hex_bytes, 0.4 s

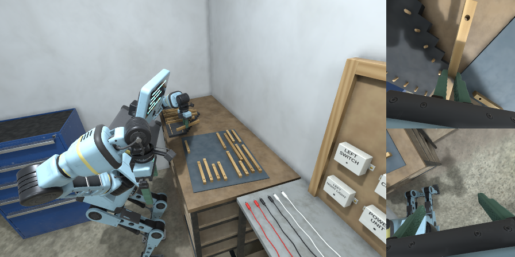R -176 475 465, 0 100 0, 4 0 -100, 110. L -109 686 1236, 0 100 0, 58 0 -82, 14. Base. Camera 759, -4 50 87, 100 8 0

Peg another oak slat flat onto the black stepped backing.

80080080080080080000081D3748107FB803AD2FFF800800800
